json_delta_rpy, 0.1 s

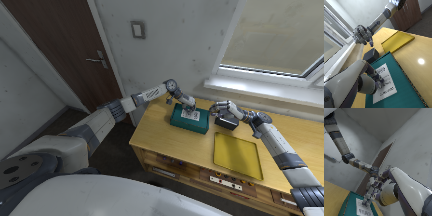R 557 -135 172, 2 86 -50, 11 50 86, 16, tips 15 31 124, 24 63 125, 6 62 125, -10 40 66, -22 39 59. L 595 -18 84, 1 -21 -98, -3 98 -21, 0, tips 13 -42 123, 23 -47 124, 6 -50 125, -10 -41 61, -22 -40 55. Base. Camera 124 22 629, 63 19 -75, 29 -96 0

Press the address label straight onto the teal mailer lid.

{"left": {"position": {"x": -3.4, "y": 8.6, "z": -0.1}}}
